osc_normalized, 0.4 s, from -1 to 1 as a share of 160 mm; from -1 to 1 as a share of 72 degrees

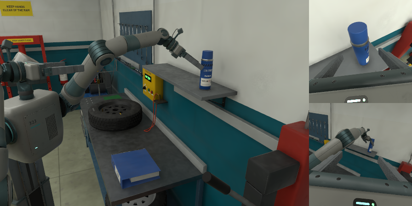R 401 -59 1717, 34 94 -7, 94 -34 5, 128. L 766 530 1641, 75 32 -58, 39 -92 0, 128. Camera 1006 -715 1890, -35 87 -36, 93 37 0

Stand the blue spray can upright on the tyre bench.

[0.004, 0.001, -0.001, 0.000, 0.000, 0.000, -1.00, 0.253, 0.085, -0.134, 0.000, 0.000, 0.000, -1.00]
